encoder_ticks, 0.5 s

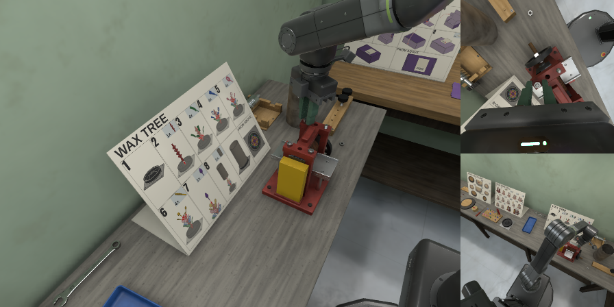R joints 21 34 84 0 62 -81, 496 -235 181, 0 0 -100, -86 50 1, 20. Torso joints 454. Camera 326 355 626, 42 -59 -69, -84 -54 -5
2284,2432,3009,2049,2754,1131,20,454

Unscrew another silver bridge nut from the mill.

2284,2431,3011,2049,2751,1890,20,454
